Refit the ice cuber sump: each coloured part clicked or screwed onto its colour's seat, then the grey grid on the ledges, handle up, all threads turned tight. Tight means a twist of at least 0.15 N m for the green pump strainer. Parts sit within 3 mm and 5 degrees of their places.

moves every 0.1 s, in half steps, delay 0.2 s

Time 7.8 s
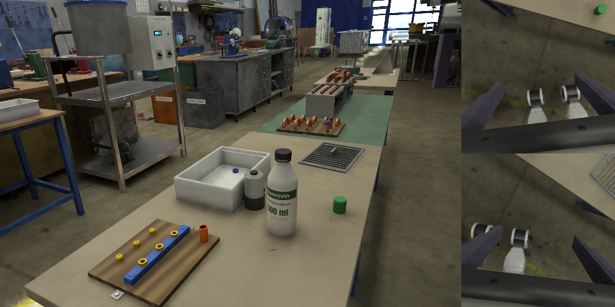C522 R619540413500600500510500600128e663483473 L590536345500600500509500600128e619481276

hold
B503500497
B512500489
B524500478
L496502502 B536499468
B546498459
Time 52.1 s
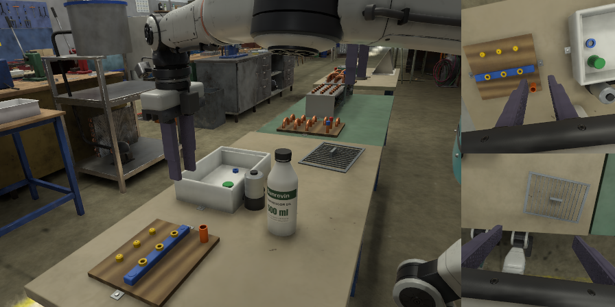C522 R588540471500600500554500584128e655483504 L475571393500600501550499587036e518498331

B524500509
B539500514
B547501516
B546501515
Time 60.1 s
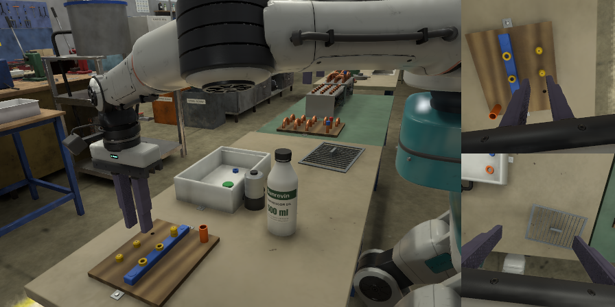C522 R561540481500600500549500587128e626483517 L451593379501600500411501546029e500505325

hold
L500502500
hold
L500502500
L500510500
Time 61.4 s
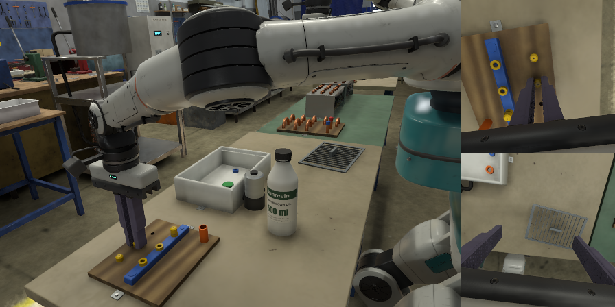C522 R561540481500600500549500587128e626483517 L450603379500600499412500547011e500511329

hold
L499494498
L503484496
L523468488
L543458479
L556460472502498499500
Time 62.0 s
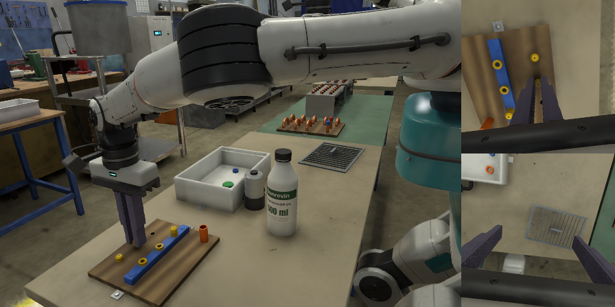C522 R561540481500600500549500587128e626483517 L450600378500600499412500547011e500510328

L555468471
L539488479e512484467
L520508491
L508510498
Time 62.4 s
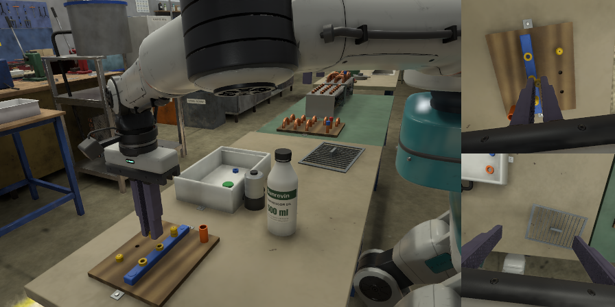C522 R561540481500600500549500587128e626483517 L461592372499600501411499546011e503504314

L504504498
hold
hold
hold
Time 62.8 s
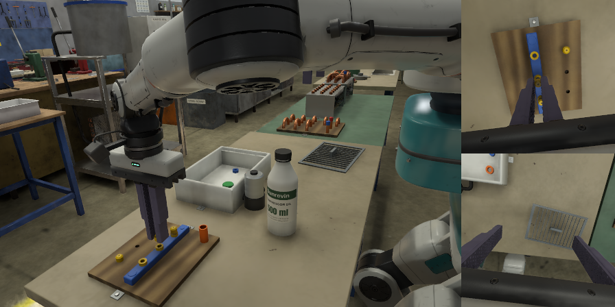C522 R561540481500600500549500587128e626483517 L463594372500600500411500546011e504503313

hold
L500504500
L499508498
L499512498
L500514500
L500516500
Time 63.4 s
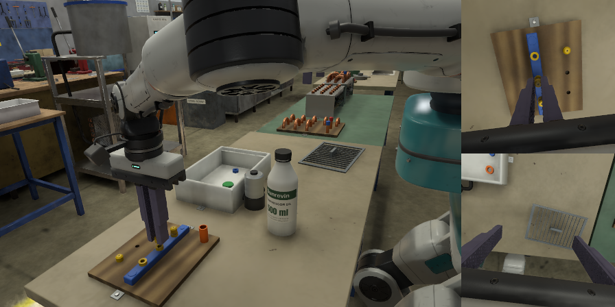C522 R561540481500600500549500587128e626483517 L463595372500600500411500546011e504504313

L500514500
L500508500
hold
hold
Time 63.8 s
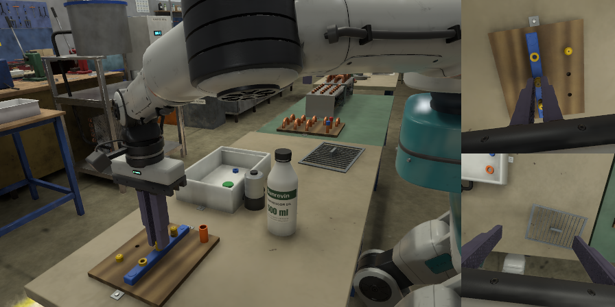C522 R562540481500600500549500587128e626483517 L463597372500600500411500546011e504505313

L500504500500500500510
L500502500
hold
L500498500
L500484500
L497470499
L490468498
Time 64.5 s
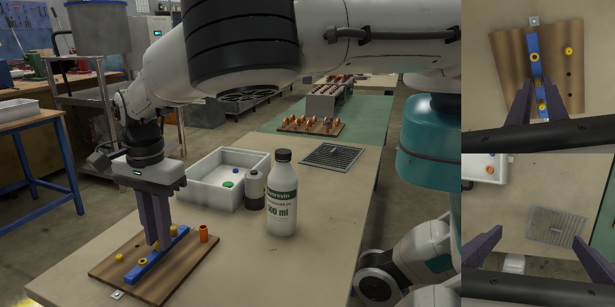C522 R561540481500600500549500587128e626483517 L463597372500600500411500547021e504504313

L480474497500500500509
L456484494
L435496489
L430512488
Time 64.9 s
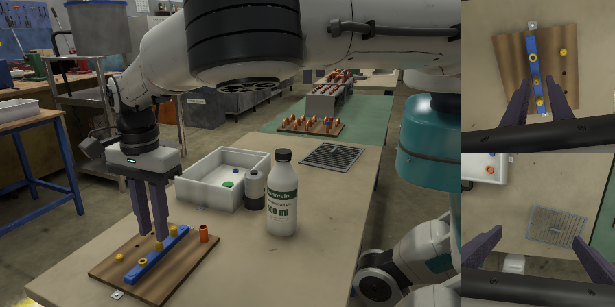C522 R561540481500600500549500587128e626483517 L460591371500600500411500546030e503503314

L435522489
L456528494
L480528497
L493518499
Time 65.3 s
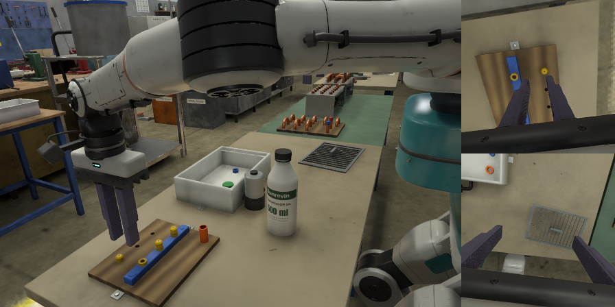C522 R561540481500600500549500587128e626483517 L446594369501600500411500546030e501507323

L497506499
L500502500
hold
hold
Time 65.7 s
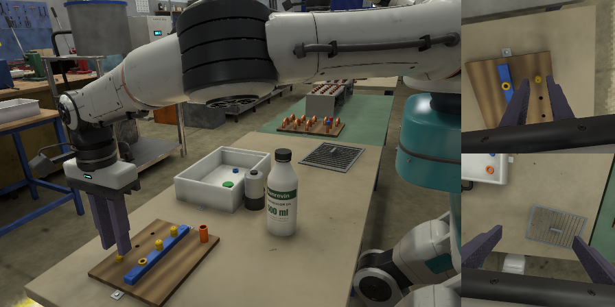C522 R561540481500600500549500587128e626483517 L444597369500600500411500547030e501509324

hold
L500510500
L500522500
L500528500
L500524500500500500470
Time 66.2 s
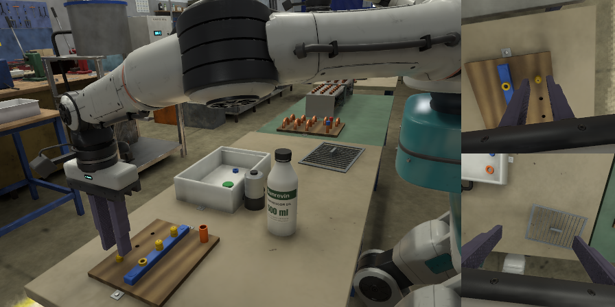C522 R561540481500600500549500587128e626483517 L444599368500600500411500546030e501510324

L499516498
L498508501
hold
hold
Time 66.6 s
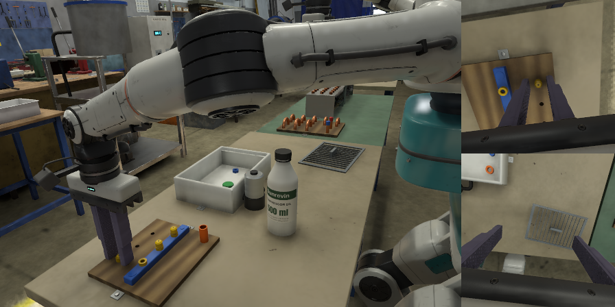C522 R561540481500600500549500587128e626483517 L444603368500600500411500546013e500512325

L500502500
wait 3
L500494500
L504482498
L523468488
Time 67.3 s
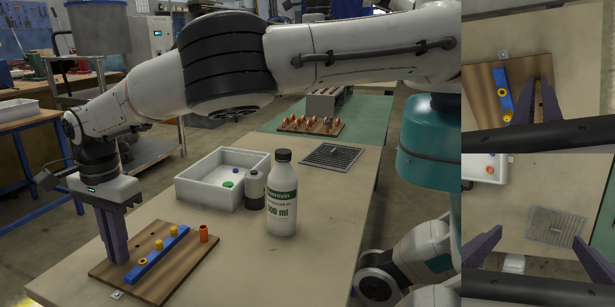C522 R561540481500600500549500587128e626483517 L444603368500600500411500547011e500511325

L542458477
L555460471e521464434
L556468472
L541488480
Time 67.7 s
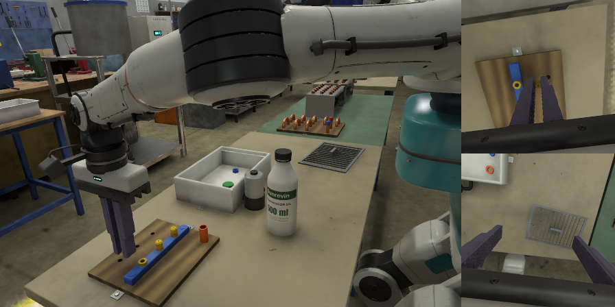C522 R561540481500600500549500587128e626483517 L452595364499600500411499547011e504505313

L521508489
L507512496
hold
hold
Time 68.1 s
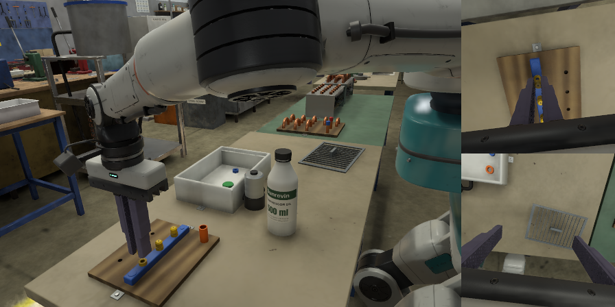C522 R561540481500600500549500587128e626483517 L458594361500600500411500546011e506504308

hold
L501504497
L501510497
L499512498
L498514501
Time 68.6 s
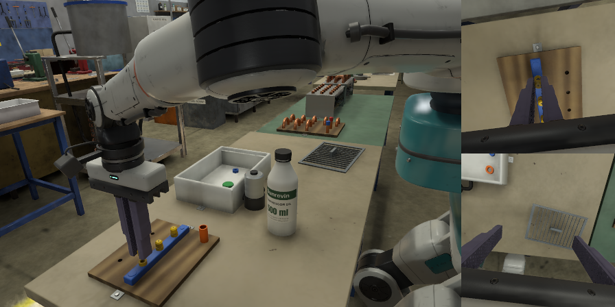C522 R561540481500600500549500587128e626483517 L458595361500600500411500546011e506504308

L500514500
L500512500
L500508500
hold
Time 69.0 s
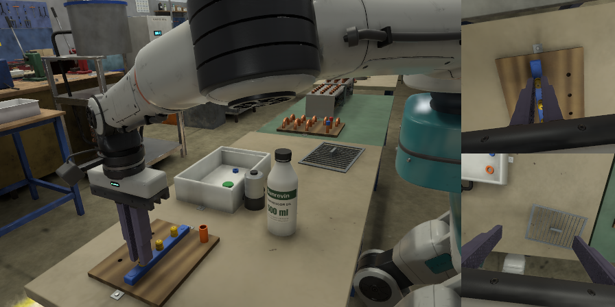C522 R561540481500600500549500587128e626483517 L458598361500600500411500546011e506506308

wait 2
L500504500500500500510
L500502500
hold
L500498500
L500476500
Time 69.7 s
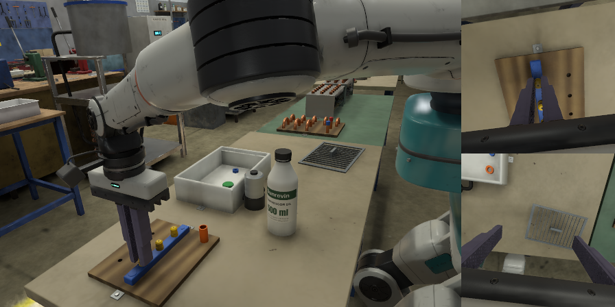C522 R561540481500600500549500587128e626483517 L458598361500600500411500546011e506506309

L500456500500500500479
L501466502
hold
hold
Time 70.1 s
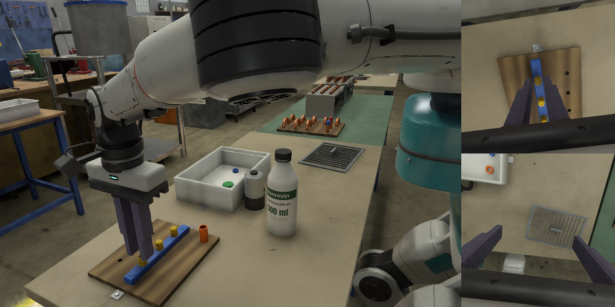C522 R561540481500600500549500587128e626483517 L458592361500600500411500546021e506504307

L501502502
L501516502
L500532500
L500538496
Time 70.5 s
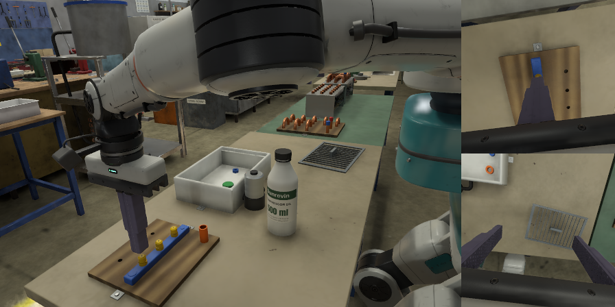C522 R561540481500600500549500587128e626483517 L458592362500600500411500547000e506504308

L501536493
L502544490
L502554487
L502556487
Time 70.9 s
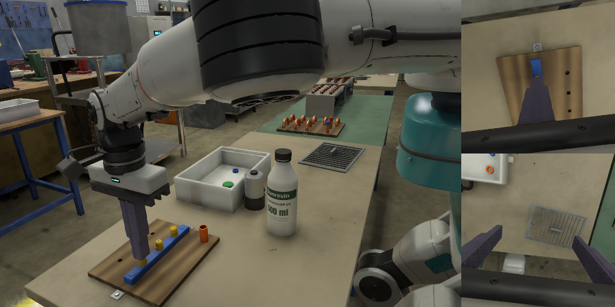C522 R562540481500600500549500587128e626483517 L458596362499600501411499546000e506505308

hold
hold
L502532492
L503510496
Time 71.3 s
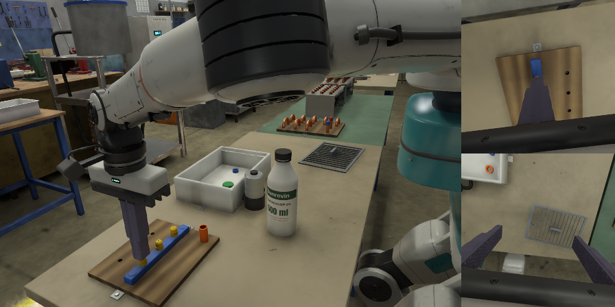C522 R562540481499600500549500587128e626483517 L458596362499600502411498546000e506506308

L505494504
L509482518
L519482540e493484517
L525494550
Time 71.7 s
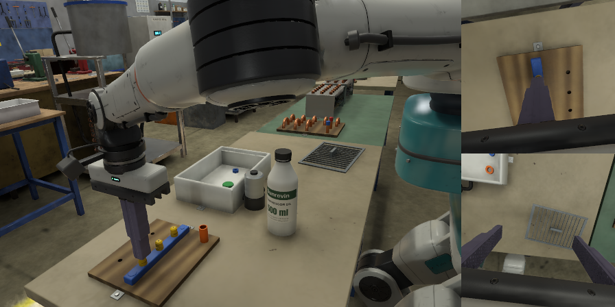C522 R561540481500600500549500587128e626484517 L458595362500600500411500546000e506506308

L522510541
L512520523
L506528506
L503532496
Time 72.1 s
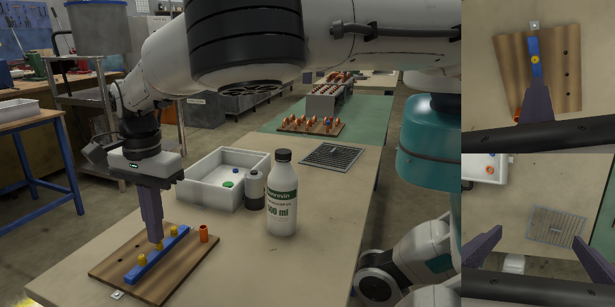C522 R561540481500600500549500587128e626483517 L463595371500600500411500546000e504504313

L502542492
L503552489
L503554489
hold
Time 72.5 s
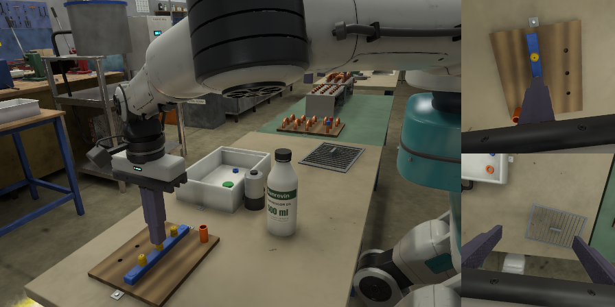C522 R562540481500600500549500587128e626483517 L463596372499600501411498546000e504505313

hold
hold
L502530492
L503510496
L506494506
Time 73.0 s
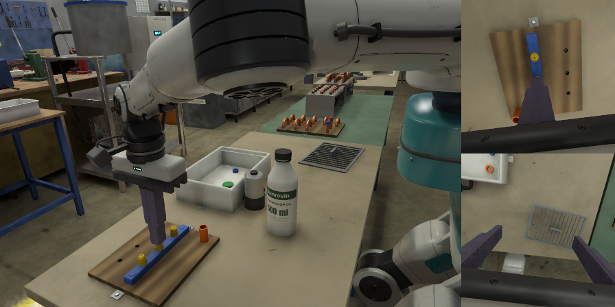C522 R562540481500600500549500587128e626483517 L463596372499600501411498546000e504505312

L509482518
L518482538
L525494550
L520510541e491494530
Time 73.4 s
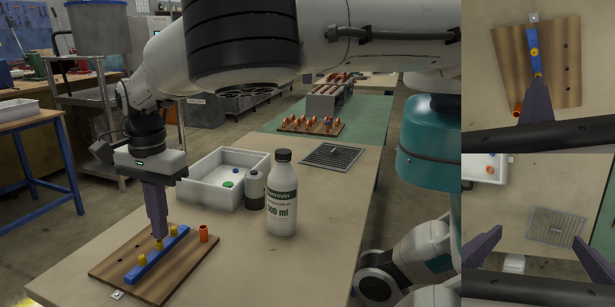C522 R561540481500600500549500587128e626484517 L465593374500600500411500546000e504504313

L512520523
L506528506500500500500
L503532496
L502540492
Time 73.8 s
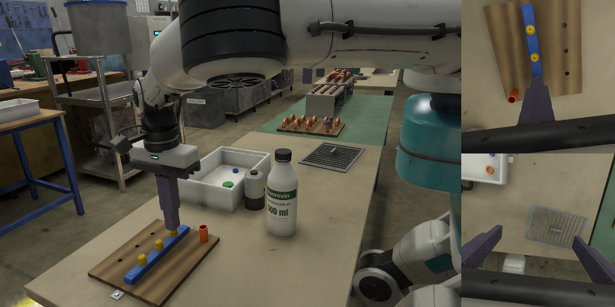C522 R562540481500600500549500587128e626483517 L468596382499600500411499546000e502504319

L503552489
L503554489
hold
hold
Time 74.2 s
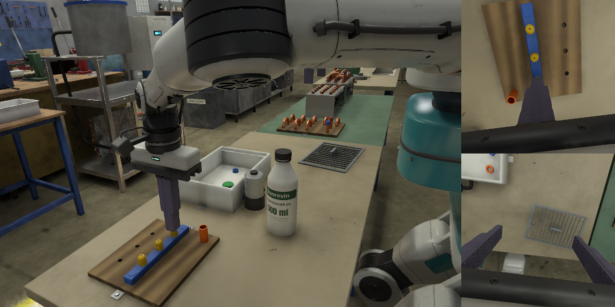C522 R562540481500600500549500587128e626483517 L468596382498600501411498546000e502504318

L496506500500500500510
L496506500500500500505
hold
hold
hold
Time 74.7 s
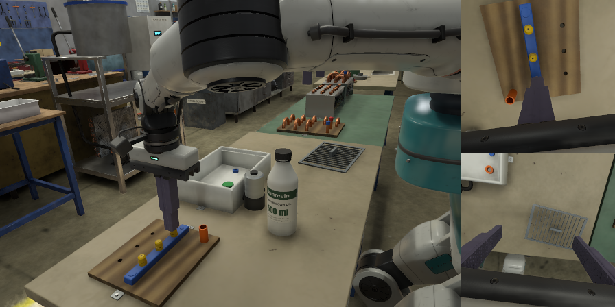C522 R561540481500600500549500587128e626484517 L468595382499600501411498546000e502504318

L501500497498500496500
L504492498
R500502500 L509480500
L518472499500500500540
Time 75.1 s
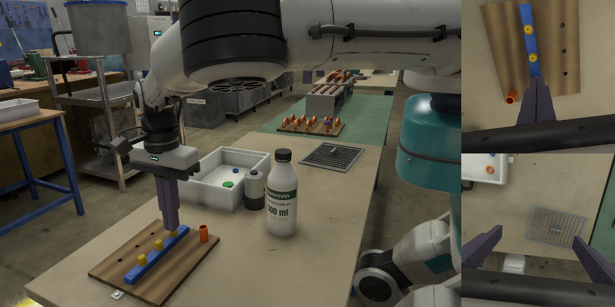C522 R561540481500600500549500587128e626483517 L468595382500600500411500546000e502504319

L539478497499500498540
L557484497500500500540
L559490496500500500540
L550498496500500500522
